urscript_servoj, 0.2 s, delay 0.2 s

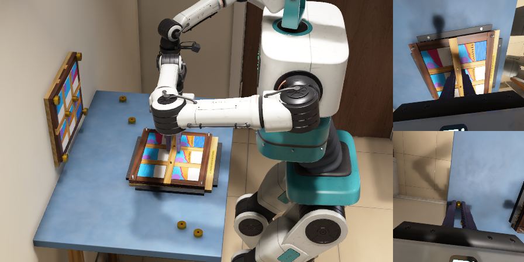R joints 77 62 -96 104 -100 76 -136, 430 -319 18, 0 0 -100, 0 100 0, 16. L joints 79 -1 -96 84 -98 96 -4, 381 -21 41, -6 23 -97, -100 0 6, 19. Torso joints 308. Base. Camera 174 1424 1207, 8 -79 -60, -99 -11 1
servoj([1.3525, 1.0808, -1.6692, 1.8191, -1.7442, 1.3200, -2.3721]) # right
rq_move(222) # right
servoj([1.3802, -0.0164, -1.6749, 1.4600, -1.7113, 1.6834, -0.0774]) # left
rq_move(218) # left
set_torso([0.308])
set_base([0.000, 0.000, 0.0000])

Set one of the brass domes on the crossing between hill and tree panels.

servoj([1.3519, 1.0799, -1.6694, 1.8174, -1.7442, 1.3193, -2.3728]) # right
rq_move(239) # right
servoj([1.3864, -0.0134, -1.6857, 1.4825, -1.7395, 1.6712, -0.0538]) # left
rq_move(237) # left
set_base([0.000, 0.000, -0.0001])
